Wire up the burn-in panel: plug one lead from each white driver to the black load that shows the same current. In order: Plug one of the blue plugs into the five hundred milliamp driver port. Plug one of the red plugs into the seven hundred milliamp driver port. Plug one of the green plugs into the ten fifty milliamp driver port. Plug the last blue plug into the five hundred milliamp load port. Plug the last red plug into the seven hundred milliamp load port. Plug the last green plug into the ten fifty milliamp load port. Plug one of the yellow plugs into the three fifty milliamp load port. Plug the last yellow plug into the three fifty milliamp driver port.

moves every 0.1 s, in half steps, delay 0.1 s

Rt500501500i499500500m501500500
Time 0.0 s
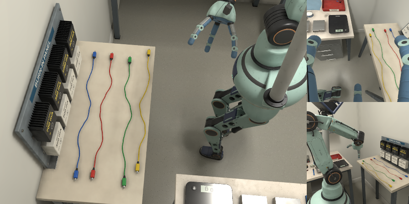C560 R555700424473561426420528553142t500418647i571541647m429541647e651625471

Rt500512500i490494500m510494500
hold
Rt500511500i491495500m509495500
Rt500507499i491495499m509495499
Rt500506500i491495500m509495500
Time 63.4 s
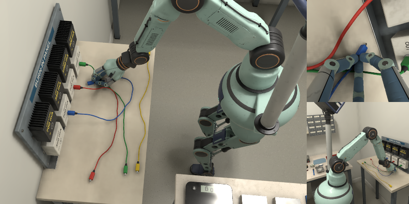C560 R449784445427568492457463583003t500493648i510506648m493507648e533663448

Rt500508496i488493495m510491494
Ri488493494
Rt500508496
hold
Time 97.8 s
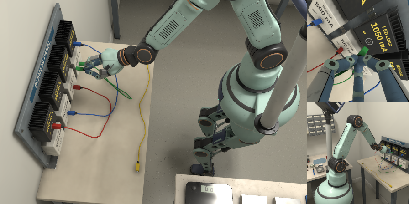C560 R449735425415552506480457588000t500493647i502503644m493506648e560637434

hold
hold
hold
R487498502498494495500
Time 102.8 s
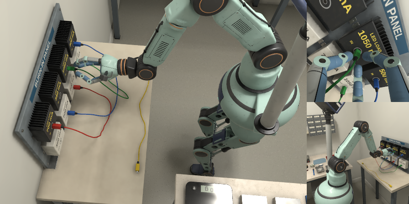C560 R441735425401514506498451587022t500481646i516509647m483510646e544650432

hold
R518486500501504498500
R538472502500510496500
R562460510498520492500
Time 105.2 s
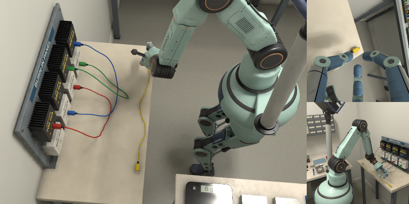C560 R505772472486563576579461547022t500481646i516509647m483510646e543650432

R501540512
R502520505
hold
hold
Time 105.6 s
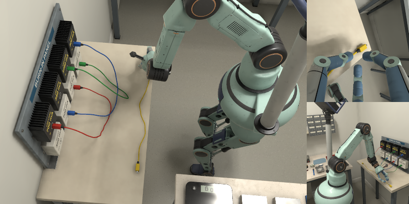C560 R505777473488564576581462545022t500481646i516509647m483510646e540654433

R497506514
R494514528500502500500
R494520533
R497522528500502500500
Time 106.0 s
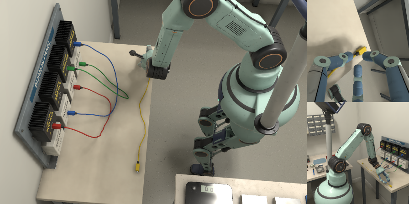C560 R505779477489564576581462545022t500481646i516509647m483510646e538655435

R498520517
R501514507t500504500i496498500m504498500
R499510502
R500508500t500504500i496498500m504498500
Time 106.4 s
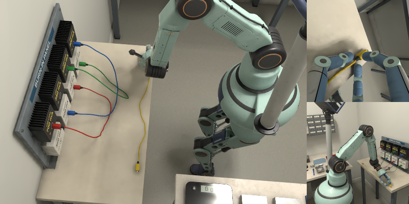C560 R504784480489564576581462544017t500484646i514508647m486508647e535659437

R500506500t500504500i496497500m504497500
R500506500t500503501i496497500m504497500
R500508500t500503501i496497500m504497500
Rt500503501i495497500m504497500
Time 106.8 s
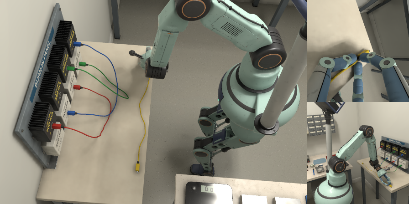C560 R504784480489564576581462544007t500489646i511506647m490506647e535660437

R502506501t500503501i497499500m504497500
Rt500504501i499500500m504496500
Rt500505500i499500499m505496499
Rt500500499m506495499
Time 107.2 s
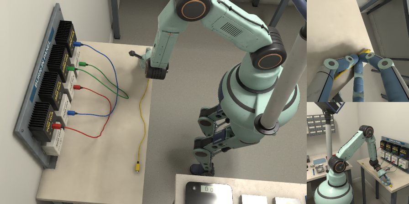C560 R504784480489564576581462544003t500494647i510506648m493507648e534660437

Rt500502498i494496497m505495497
R501498503498500499500t500506497i489493495m509492494
R498478499498496499500
R494454490500488500500i491495495
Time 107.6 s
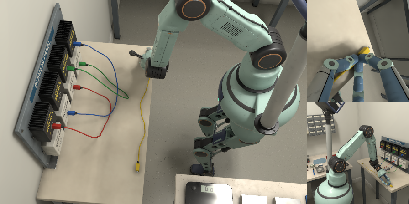C560 R504783480488564576581462545000t500494647i507504647m493506648e536658438

R487430473502476501500t500508497i491495495m510492493
R478418457504468502500t500508496i490494494m512491492
R469420443504466502500t500509495i489493493m513490491
R461426436504466502500t500510494i488492492m514489490
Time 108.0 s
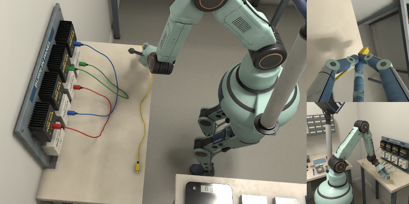C560 R500768473474563573571462559000t500494647i506505647m494507648e545649435

R460432434504464502500t500511494i487492491m515489489
R460434431505464503500i486491491m516488489
R460434431505466503500t500512493i485491490m517488488
R460436431504464502500t500513493i485490490m518487487
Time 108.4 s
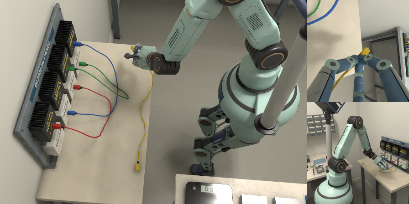C560 R490751456452560564552460576000t500495646i505504646m494506648e560637431

R458440430503464504500t500514492i485490489m519486486
R455444426503464504500i484489488m520486485
R453452423503464504500t500515491i483489487m521485484
R450460419503464504500t500516490i482488486m522485483
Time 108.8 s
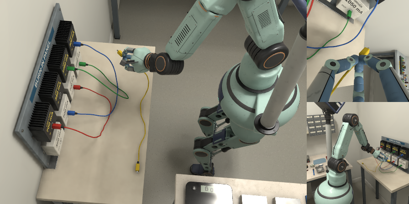C560 R480739439435557550531459586000t500495646i505504646m494506648e568633430

R449470416501464503500t500517490i481488485m522484482
R447480416501464503500t500518489i480487484m523484481
R447488416502464505500i479486483m524484480
R447494413502464505500t500519488i478486482m525483479
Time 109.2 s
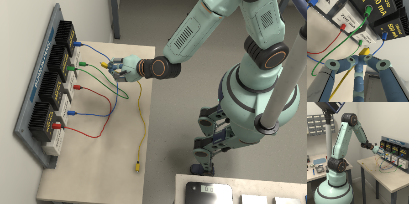C560 R468734420423555532508458590000t500495646i505504646m494506648e567634427

R444498414500464504500t500520487i477485481m526483478
R442500417500464504500m527482477
R438502424500464504500t500521486i476485479m528482476
R440504439498470504500t500522486i475484479m528481475
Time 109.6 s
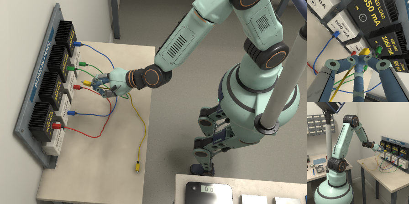C560 R457733403416552514488457590000t500495646i505504646m494506648e563636424

R451506465499484502500t500523485i474484477m529481474
R466506487t500523484i473483476m530481472
R484504496t500524483i472483475m531480471
R496502500t500522485i474484478m529481474
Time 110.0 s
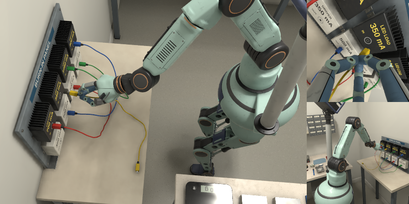C560 R447734396414552505480457588000t500495646i505504646m495505647e556641422

R499500502499498502500t500519488i478486482m525483479
hold
hold
hold
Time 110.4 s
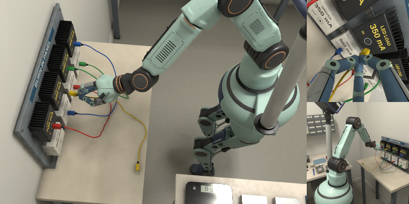C560 R447734396414551504479457588000t500495646i505504646m495505648e556641422

hold
R496502500500492496500
R490504502500484491500
R488504501501482489500
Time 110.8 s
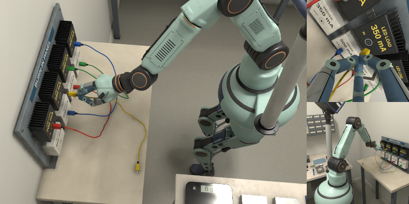C560 R446734396415553501475458587000t500495646i505504646m495505648e556641423

R487504500500484491500
R487502500499490493500
R486502501499496497500
R487500500
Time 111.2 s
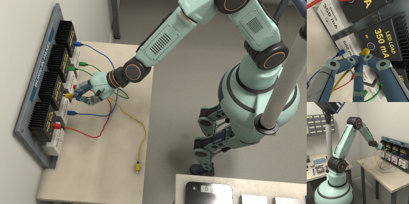C560 R444735396419558493464459584000t500495646i505504646m495505648e555641425

R489500499
R491500500
R490500502
R490498502
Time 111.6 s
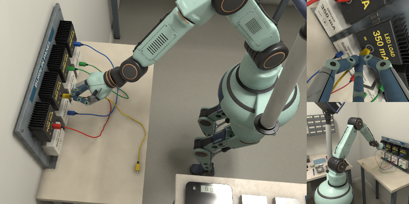C560 R441735396419558493464459584000t500495646i505504646m495505648e554642425

R488500501t500523485i474483477m529481474
Rt500526481i470481471m533479467
Rt500530477i466479465m537477461
R493500501t500533473i463478459m539475454
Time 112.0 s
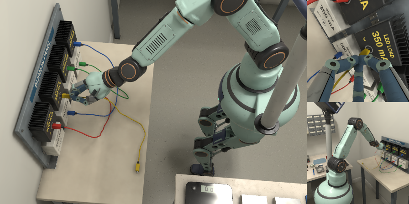C560 R441735396419558493464460584000t500495646i505504645m495505647e553643425

Rt500535469i461476453m541474448
Rt500536467i460476450m542474445
R492502502502504510500
R492504502501508523500
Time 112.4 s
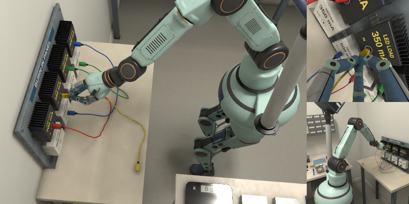C560 R440735396418557493465459584000t500496645i504504645m495505647e553643425

R491504500499510531500t500536468
R488502498498510533500
R486504497500508534500
R485504499500508534500
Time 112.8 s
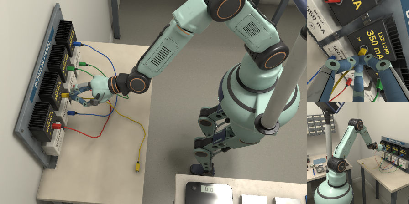C560 R440735396406535500482453586000t500496645i504504645m495505647e549647421

R483504498500510534500
R482504500499510531500
R478504499499506522500
R470502500
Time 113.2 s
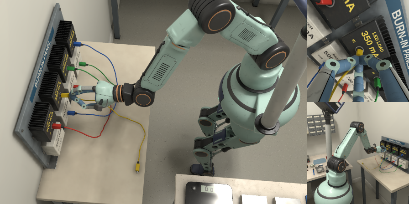C560 R440735396402517505496451587000t500496645i504504645m495505647e545652417

R465498502
R467498503
R467498503
Rm542474446
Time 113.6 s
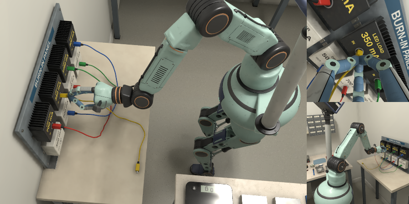C560 R438736396401516506497451587000t500496645i504504645m495505647e543654416

R467498503500500504500
hold
hold
R483496502
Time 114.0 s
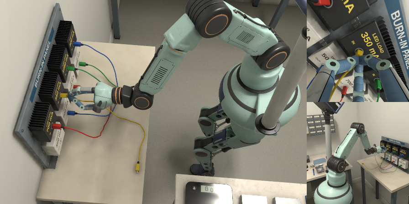C560 R438736396401515506498450587000t500496645i504504645m495505647e543655416

R496496503t500532474i463477459m539475455
R499498502t500527479i468480468m535478464
R496498503t500525483i471481473m532480470
R495498502t500516489i479486482m524485479
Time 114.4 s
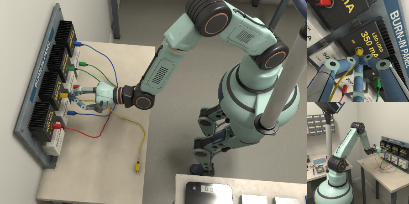C560 R440736396401514506498451587000t500496645i504504645m495505647e543654416

R495498502t500499497i497497495m505496493
Rt500487501i510505501m491504499
R495498502500500500500t500485502i512506502m488506500
Rt500486502m488507501
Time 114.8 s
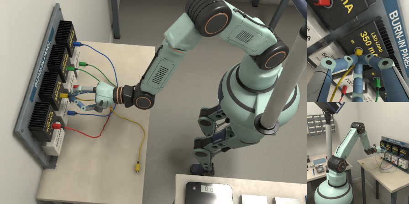C560 R439735396401514506498451587004t500489645i508505644m492504645e543654416

Rt500494501
Rt500499500m497502501
Rt500502500m500500501
Rm502499500
R503500499
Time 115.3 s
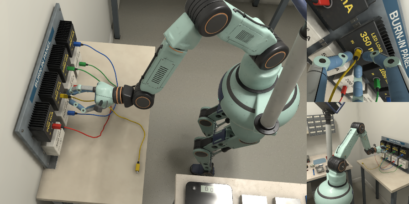C560 R439735396401514506498451587023t500481647i517510647m482510647e543654416

hold
hold
hold
R514490499499496497500
R531482496500490496500
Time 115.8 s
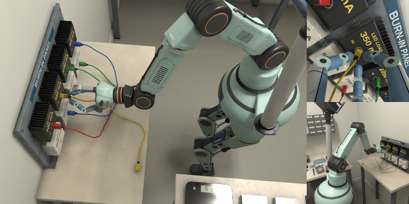C560 R440735396401515505497451587022t500481647i517510647m484510646e545652417

R550482490500480491500
R563488484500470487500
R566500478500466487500
R566512474503464486500
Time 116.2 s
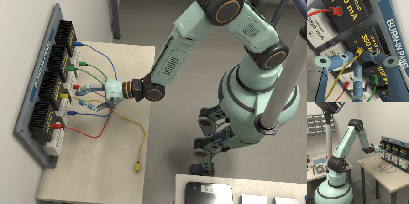C560 R451732392403522489479451585022t500481647i517510647m484510646e553643422

R562520472503466486500
R561524471503466486500
R561528471506464485500
R558532472506466485500
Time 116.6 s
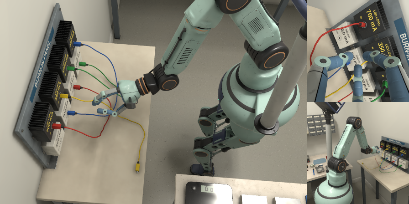C560 R465737386412532465454453575022t500481647i517510647m484510646e557639426

R555536473505466487500
R553538474507464488500
R552542475509464487500
R550544474508466489500
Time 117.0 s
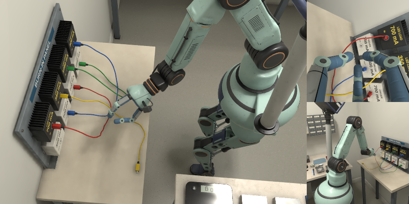C560 R478745379427542446432455558022t500481647i517510647m484510646e557640428

R548546473508464489500
R545548474510464490500
R543550478512466490500
R542550477512466490500
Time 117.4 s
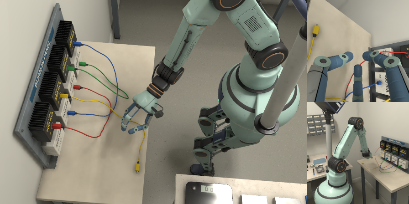C560 R487754374444550434418457537022t500481647i517510647m484510646e553642428

R538552475511466492500
R535554476511466492500
R528558477511466492500
R518556478512470495500
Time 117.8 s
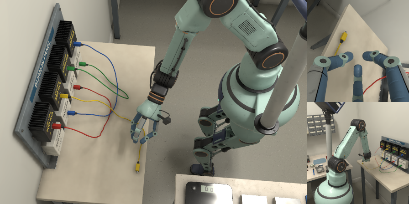C560 R498767368467560427409460508022t500481647i517510647m484510646e545649426

R509548482508480498500
R504534488504490497500
R501516494
hold
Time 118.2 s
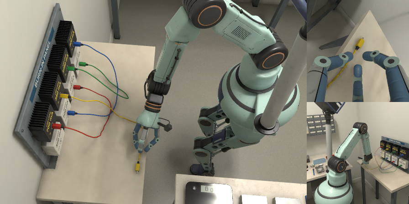C560 R500777364478564427408462495022t500481647i517510647m484510646e541654424

R500500500
hold
R498502499
R494506486500502500500
R490514472501504503500
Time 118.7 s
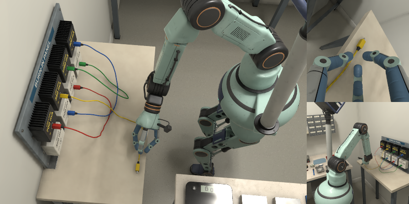C560 R500777364478564427408462495022t500481647i517510647m484510646e541655423

R488520467
R490522468500502500500
R493520478
R498516492t500505500i495497500m504498500
